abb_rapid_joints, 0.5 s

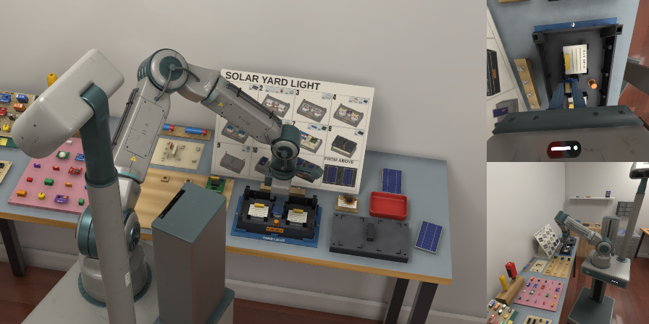R joints 74 59 -57 106 62 54 1, -140 -459 37, 1 0 -100, -31 95 0, 16. Torso joints 549. Base. Camera -643 791 1453, 32 -65 -69, -88 -47 3
MoveAbsJ [73.8,58.6,-56.6,105.6,62.2,54.1,1.3], vmax, fine, tool0;
g_MoveTo 15.9;
Set_torso [549.3];
Set_base [0.0,0.0,0.0];

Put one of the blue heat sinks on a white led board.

MoveAbsJ [70.1,53.4,-60.4,107.2,57.0,56.7,2.7], vmax, fine, tool0;
g_MoveTo 15.4;
